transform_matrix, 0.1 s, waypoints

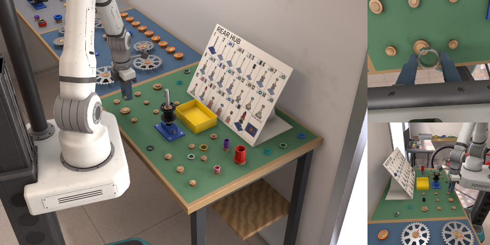R 232 334 93, 1 1 -100, 28 -96 0, 38. Camera 106 -1068 1023, 19 77 -61, 97 -26 -3
matrix: 0.961 0.278 0.007 0.232 0.278 -0.961 0.006 0.334 0.008 -0.004 -1.000 0.093; gripper: 0.038

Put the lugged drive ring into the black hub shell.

matrix: 0.980 0.200 0.004 0.272 0.200 -0.980 0.003 0.287 0.005 -0.002 -1.000 0.143; gripper: 0.028
